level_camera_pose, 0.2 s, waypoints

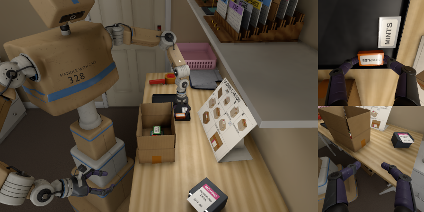R -215 704 465, 70 50 50, 58 0 -81, 50, tips 0 -33 146, 0 33 146. L 125 844 1038, 0 100 -7, 100 0 2, 56, tips 0 37 146, 0 -36 147. Base. Camera 872, -1 60 80, 100 2 0
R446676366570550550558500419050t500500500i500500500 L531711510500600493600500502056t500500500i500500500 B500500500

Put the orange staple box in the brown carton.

R446676366570550550558500419049t500499500 L530703509499600491600501501041t500485497i500521495
